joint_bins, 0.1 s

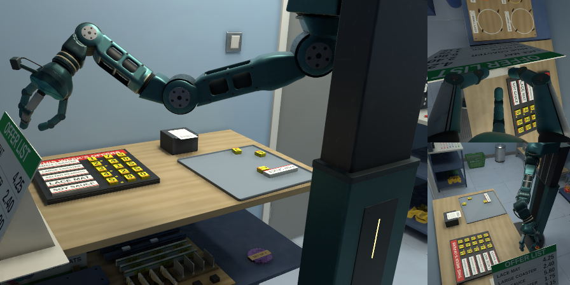R joints -55 64 62 41 -91 94, 405 602 1073, 29 45 -85, 81 -58 -4, 41, tips 0 -29 152, 25 14 153, -25 15 152. Torso joints 628. Base. Camera -674 781 1377, 79 -52 -32, -54 -84 5

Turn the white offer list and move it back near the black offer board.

127 127 128 129 129 124 72 128 128 128 128 128 128 128 128 128 128 128 128 128
